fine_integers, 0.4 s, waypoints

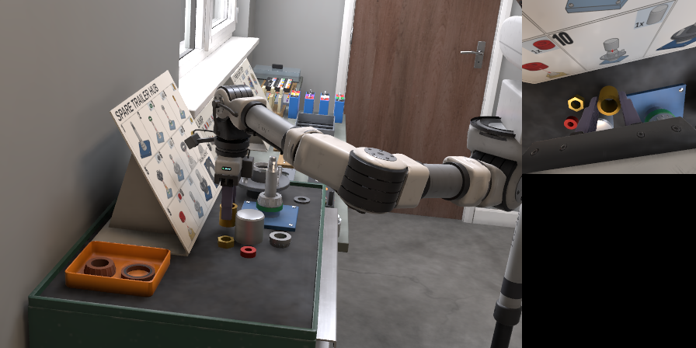R 755 0 46, 0 0 -100, 1 -100 0, 35. Base. Camera 582 1265 567, 8 -94 -33, -99 -11 7
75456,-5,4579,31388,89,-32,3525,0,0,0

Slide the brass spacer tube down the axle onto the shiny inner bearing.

69806,-6466,17478,31394,86,1,0,-12,2,-1
